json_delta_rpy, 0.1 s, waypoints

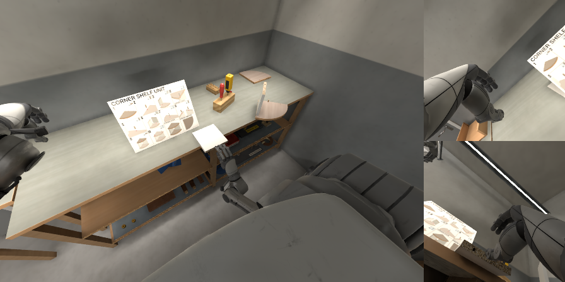R 503 -319 37, 100 -3 1, -1 0 100, 45, tips 14 20 134, 25 81 135, 7 81 136, -11 82 131. L 691 252 358, 42 12 -90, -91 9 -41, 53, tips 13 -16 134, 25 -85 135, 6 -86 135, -11 -86 131. Base. Head -32 50. Camera 119 -40 700, 54 -34 -77, -53 -85 0

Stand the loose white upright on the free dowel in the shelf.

{"right": {"position": {"x": 6.2, "y": -0.6, "z": -26.1}, "rotation": {"roll": -0.2, "pitch": 0.5, "yaw": 0.0}, "grip": 0.42, "thumb": {"thumb_x": -0.2, "thumb_y": 0.0, "thumb_z": 0.0}, "index": {"index_x": 0.0, "index_y": -0.6, "index_z": 0.0}, "middle": {"middle_x": 0.0, "middle_y": -0.4, "middle_z": -0.4}, "ring": {"ring_x": 0.0, "ring_y": -0.2, "ring_z": 0.0}}, "left": {"position": {"x": -0.4, "y": 0.4, "z": 0.0}, "rotation": {"roll": -0.1, "pitch": 0.4, "yaw": -0.2}, "thumb": {"thumb_x": -0.2, "thumb_y": 0.3, "thumb_z": 0.0}, "index": {"index_x": 0.0, "index_y": -0.2, "index_z": 0.0}, "ring": {"ring_x": 0.0, "ring_y": -0.2, "ring_z": 0.0}}, "base": {"forward": -0.2, "left": 0.4, "turn_left": 0.0}, "head": {"pan": 0.5, "tilt": -0.1}}
